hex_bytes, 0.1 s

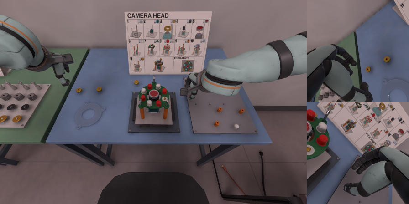R 137 369 303, 0 100 1, -2 -1 100, 30, tips 13 18 105, 20 60 105, 6 61 105. L -284 306 315, 1 100 0, 35 0 -94, 25, tips 13 -13 91, 13 -66 91, 5 -36 63. Base. Head 0 48. Camera 509, 0 82 58, 100 0 0

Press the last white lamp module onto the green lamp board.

7657D882580A8038EDA15800800800800800800800800800800800800800800800AFA800800800800800800800800800800800800800800
